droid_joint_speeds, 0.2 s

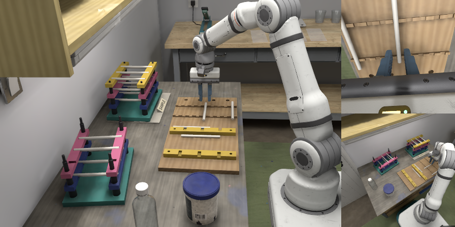R joints 49 22 100 0 57 -140, 398 -393 73, 0 0 -100, 100 1 0, 22. Torso joints 276. Base. Camera 307 855 706, 16 -86 -49, -99 -15 -6

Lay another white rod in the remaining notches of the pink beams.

[0.00, 0.02, 0.01, 0.00, -0.03, 0.00, 0.80, 0.000, 0.000, 0.000, 0.00]
